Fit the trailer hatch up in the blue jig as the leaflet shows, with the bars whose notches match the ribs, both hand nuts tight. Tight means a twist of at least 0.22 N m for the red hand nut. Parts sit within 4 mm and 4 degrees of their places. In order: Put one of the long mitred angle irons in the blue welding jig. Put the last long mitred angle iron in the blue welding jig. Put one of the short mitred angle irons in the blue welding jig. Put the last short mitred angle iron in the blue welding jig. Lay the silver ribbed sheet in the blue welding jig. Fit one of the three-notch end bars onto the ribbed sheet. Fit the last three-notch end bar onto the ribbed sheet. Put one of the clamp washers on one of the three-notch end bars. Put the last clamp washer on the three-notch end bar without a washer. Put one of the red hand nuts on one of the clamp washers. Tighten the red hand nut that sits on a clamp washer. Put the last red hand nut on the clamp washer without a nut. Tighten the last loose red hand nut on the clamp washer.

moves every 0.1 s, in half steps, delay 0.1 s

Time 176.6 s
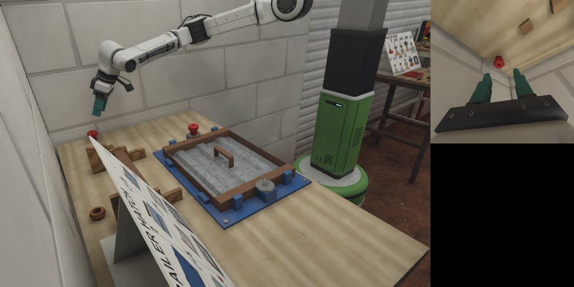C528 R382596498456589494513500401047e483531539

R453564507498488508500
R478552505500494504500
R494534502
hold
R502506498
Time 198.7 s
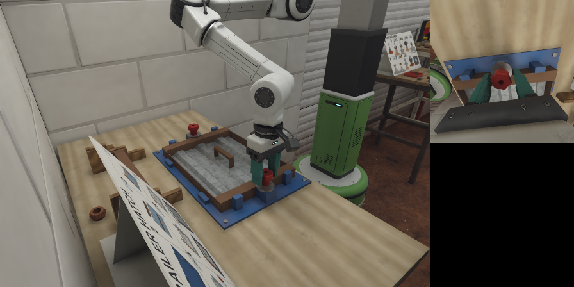C528 R532608401500600500430500429049e486504458

hold
R500500500500500500460
R500498500500500500460
R500498500500500500460
hold
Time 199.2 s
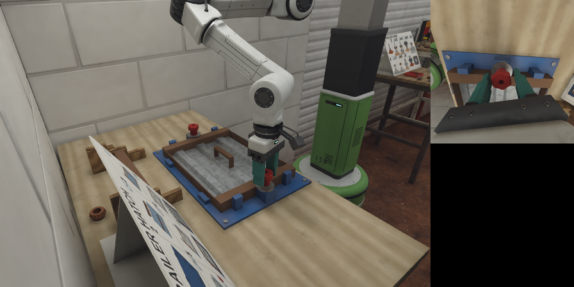C528 R532608401500600500433500426049e486504458

hold
R500500500500500500460
R498500498
hold
R498500498500508500500
R498500498500546500500
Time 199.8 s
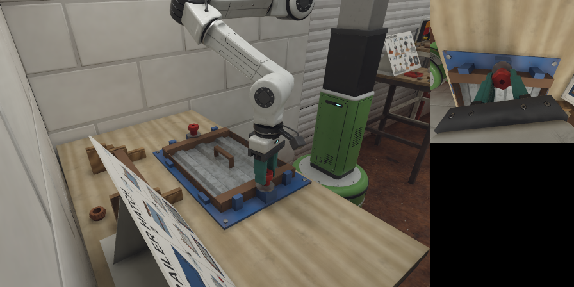C528 R532608401500600500433500426035e486504458

R498500498500586500500
R498500498500604500500e493530512
R498500498500608502500
R498500498500610502500
R496500498500610500500e495534514
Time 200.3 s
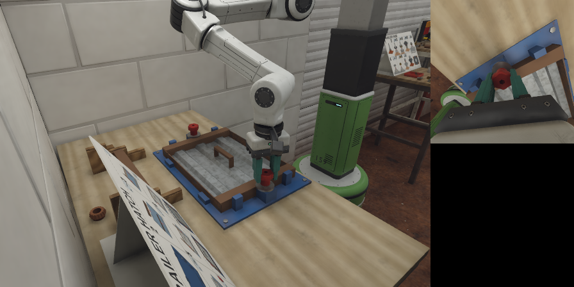C528 R532608401500600500400500498035e484512462

R496500498500610502500
R496500498500610502500e497532512
R496500498500610502500
R496500498500610502500e499536512
R494500498500610502500
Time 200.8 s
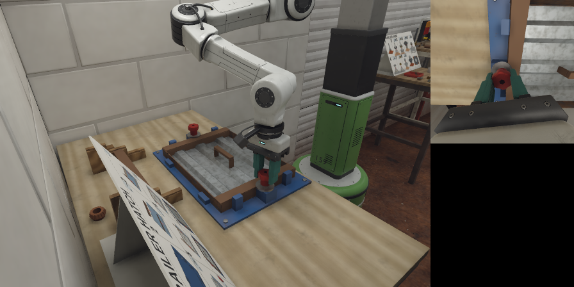C528 R533608401500600500453500588035e483521465

R494500498500610502500e499532514
R494500500500612502500
R494500500500612502500
R494500500500610502500e505540514
R494500500500610502500
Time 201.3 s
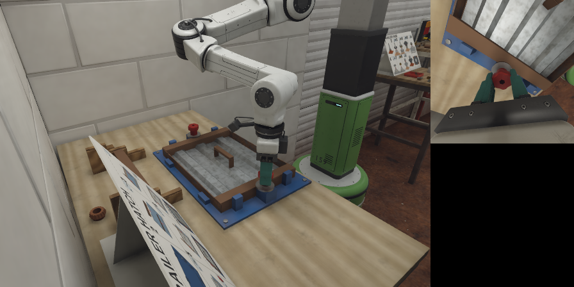C528 R533608401500600500541500591035e484531469

R494500500500610502500e507540514
R496500502500610500500
R496500502500610500500e509542517
R496500502502610500500
R496500502500610500500
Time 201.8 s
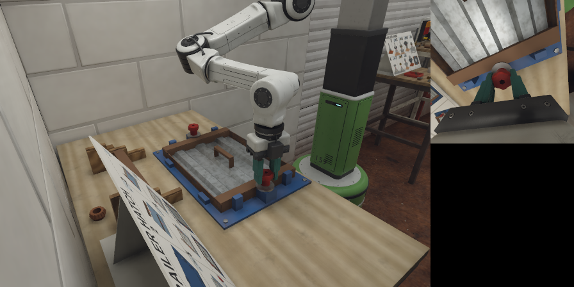C528 R532608401500600500599500514035e487543473

R496500502500610500500e517546515
R498500502500610500500
R498500502500610500500e521546513
R498500502500610500500
R498500502500602500500
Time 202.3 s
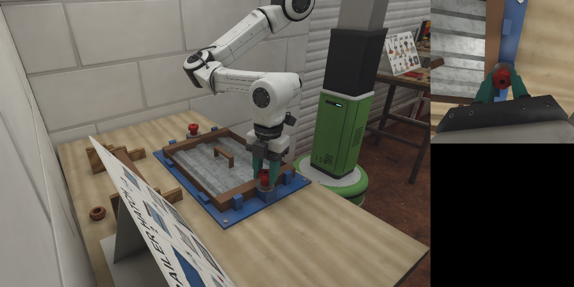C528 R532608401500600500565500424035e492555477

R498500502500564500500
R498500500500524500500
hold
hold
R498500500500498500514
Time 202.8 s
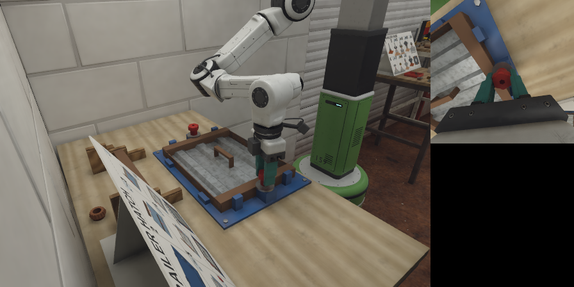C528 R532608401500600500530500405035e495560478

Re496494500
hold
R498500500500500500500
hold
hold
R502500500500492500500
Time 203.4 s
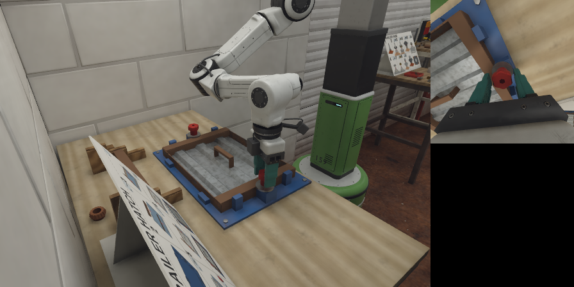C528 R532608401500600500530500405049e495559478

R502500500500454500500
R500498502500414500500e475458490
R500498502500396500500
R500498500500392500500e475448486
R502500500500392500500
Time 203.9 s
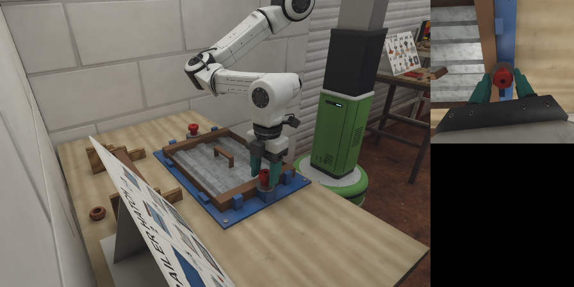C528 R532608401500600500581500441049e489550475

R500500500500392500500
R500500500502392500500e483452485
R500498500502394500500
R500498500500394500500e487452485
R502498500500392498500
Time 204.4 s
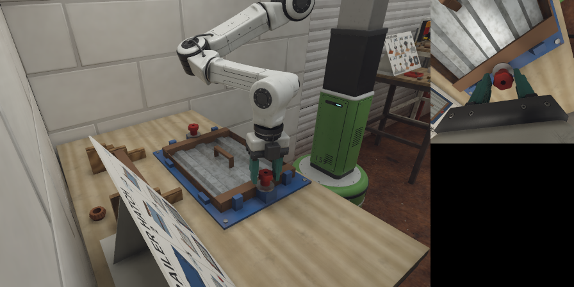C528 R532609401499600501593500536049e485537471

R500498500500392498500
R500500500500392500500e493458486
R500498500500392500500
R500498500500392500500
R500500500500392500500e497458486
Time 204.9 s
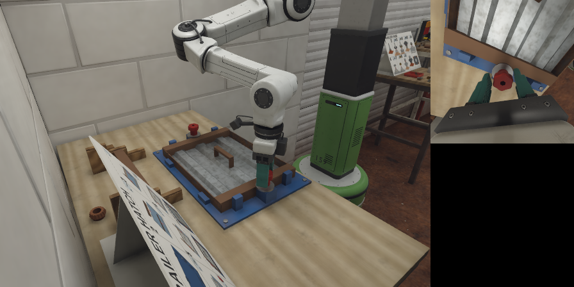C528 R532608401499600500519500598049e483526468

R500500500500392500500
R500498500500392500500
R500498500500394500500
R500498500500394500500e503462484
R502500500500392500500
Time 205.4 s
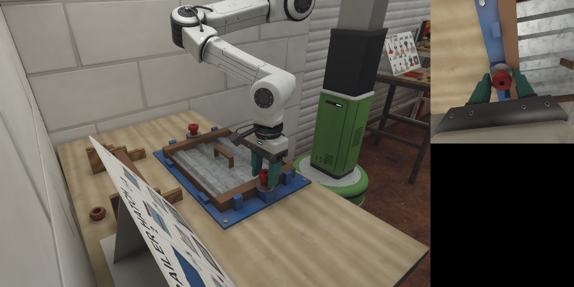C528 R532608401499600500427500569049e483516463

R500500500500392500500
R500498500500392500500
R500498500500392500500e507466484
R502500500500392500500
R500500500500392500500
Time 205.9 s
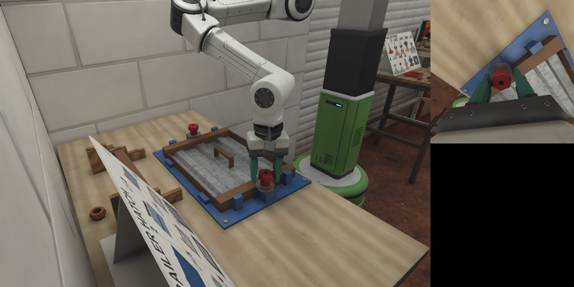C528 R532608401500600499403499475049e485508460

R500500502502400500500e509470485
R500498500500438500500
R500498500500478500500
R500498500500496500500
R500498500500500500460
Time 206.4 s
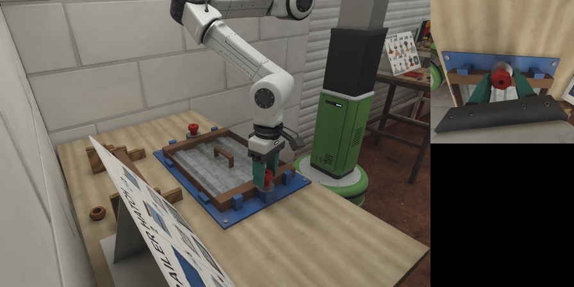C528 R532608401500600500433500426049e486504457

R500500500500500500460
R500500500500500500460
hold
R500498500500500500460
R498498498500500500464
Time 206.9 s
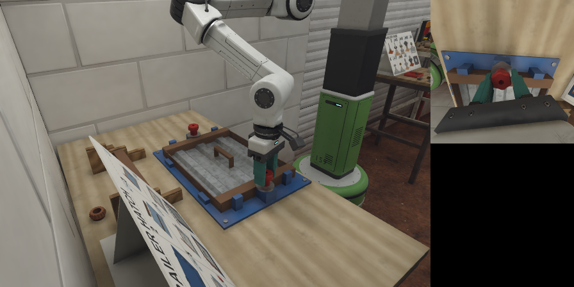C528 R532608401500600500433500426036e486504458

R498498498500508500500
R498500498500546500500
R498500498500586500500
R498500498500604500500e493526512
R498500498498608500500
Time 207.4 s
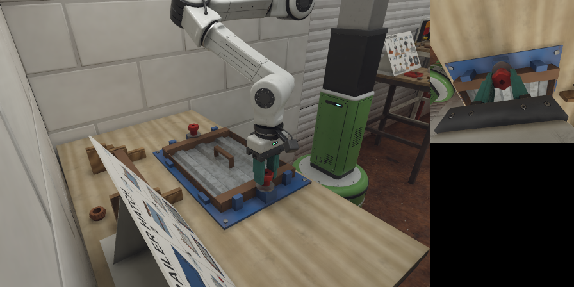C528 R532608401500600500405500468035e485508460

R498500498498610500500
R496500498500610500500e493530516
R496500498500610500500
R496500498500610502500
R496500498500610502500
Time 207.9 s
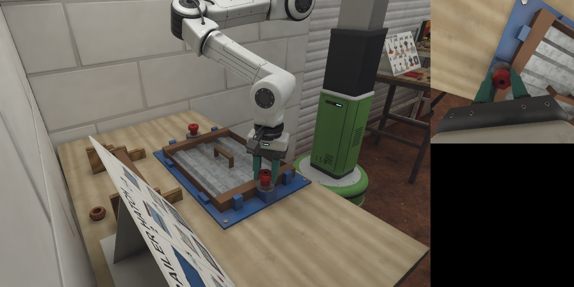C528 R532609401500600500416500555035e483517463

R496500498500610502500e497536516
R494500498500610502500
R494500498500610502500e499532514
R494500500500610502500
R494500500500610502500
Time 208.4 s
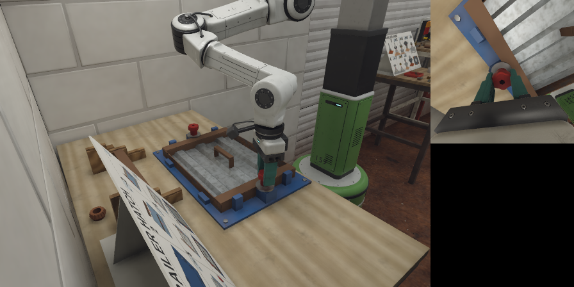C528 R533609401500600500512500599035e483527467

R494500500500610502500e503538516
R494500500500610502500
R494500500500610502500
R496500502500610500500e507540516
R496500502500610500500
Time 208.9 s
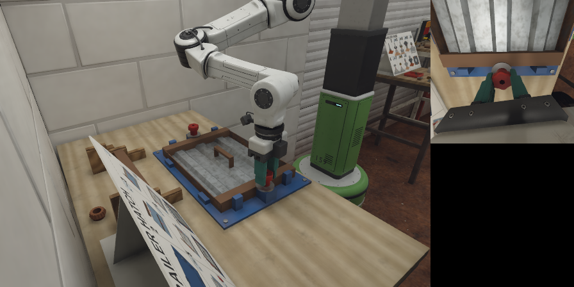C528 R532609401500600500585500552035e485538471

R496500502502610500500
R496500502502610500500e515546515
R496500502500610500500
R498500502500610500500e519546513
R498500502500610500500
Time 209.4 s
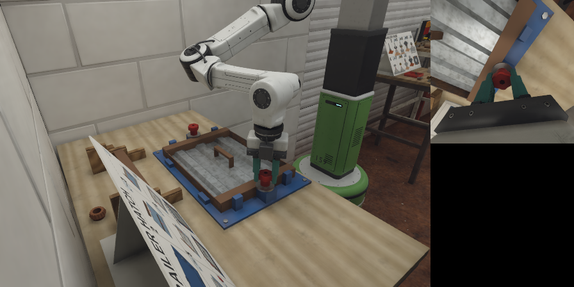C528 R532609401500600500584500446035e489550475

R498500502500610500500
R498500502500602500500e525544512
R498500502500564500500
hold
hold
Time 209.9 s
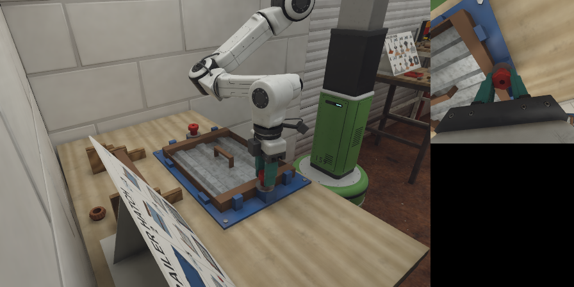C528 R532609401500600500531500405035e494559477

hold
R498500500500500500515
R498500500500500500514
hold
hold
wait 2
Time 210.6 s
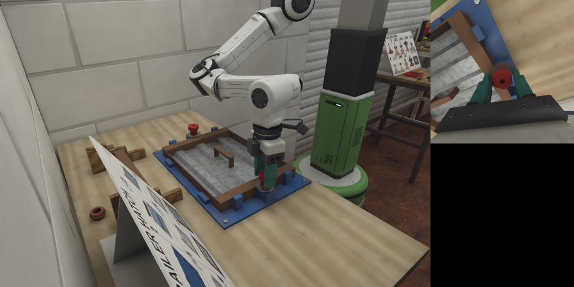C528 R532609401500600500530500405049e494559478

R502498500500476500500
R502498500500432500500
R500498500500402500500e473452488
R500500502500394500500
R500500502500392500500
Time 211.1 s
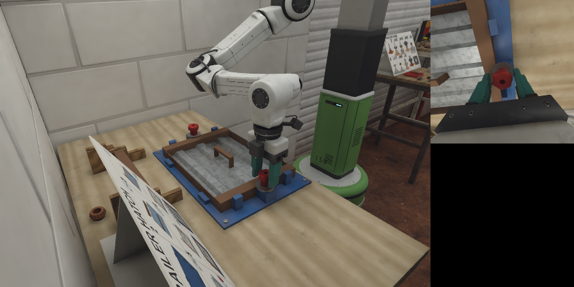C528 R532609401500600500574500433049e490551476

R500498500502392500500e479450485
R500498500502392500500
R500498500500392500500e485450483
R500500500500392500500
R500498500500392500500
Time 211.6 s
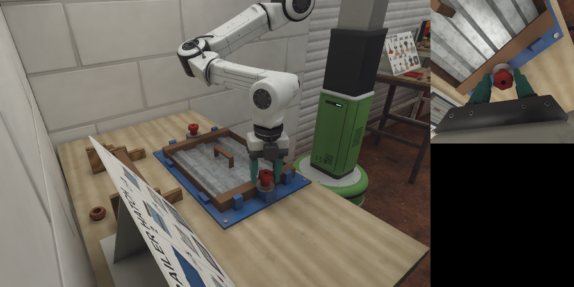C528 R532609401499600500596501527049e485538471

R500498500500392498500e491456485
R500498500500392500500
R500500500500394500500
R500500500500394500500e497460484
R500498500500392500500
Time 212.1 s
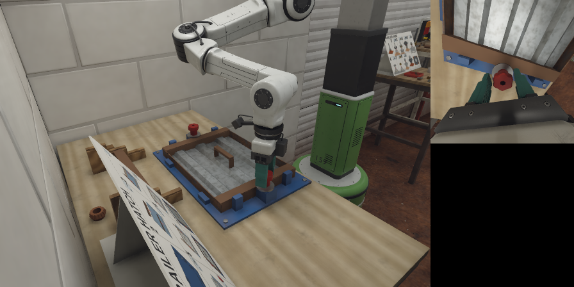C528 R532609401499600500529500596049e483527468

R500498500500392500500
R500500502500392500500e501464484
R500500500500392500500
R502498500500392500500
R500498500500392500500e503466486
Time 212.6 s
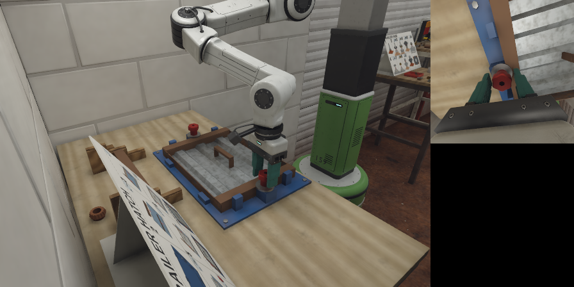C528 R532609401499600500427500568049e483517464

R500498500500392500500
R500500500500392500500e505466486
R502500502500392500500
R500498500500394500500
R500500500500394500500e507466484
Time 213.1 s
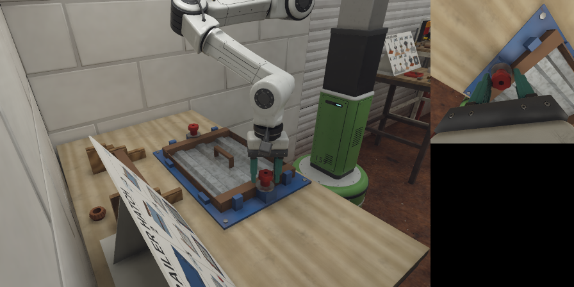C528 R532609401500600499403500475049e485509460

R500498500500392500500
R500498500502416500500
R500498500500458500500
hold
R500500502500500500500
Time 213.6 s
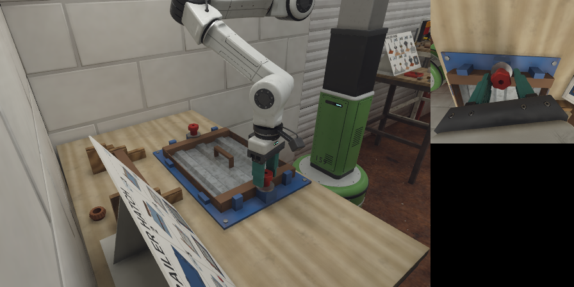C528 R532609401500600499433500425049e486504458

R500500500500502500460
R500500500500500500460
R500500500500500500460
hold
hold
R500498500500500500460
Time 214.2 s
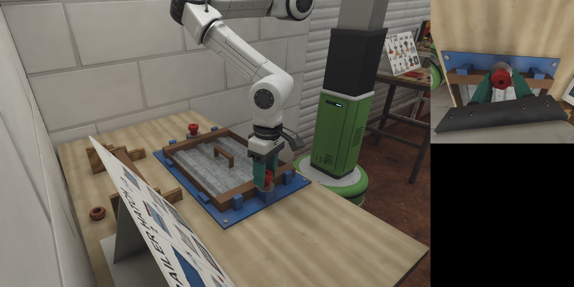C528 R532609401500600500433500426036e486504458

R498498498500500500464
hold
R498498498500524500500
R498498498500568500500
R498498498500598500500e493522510
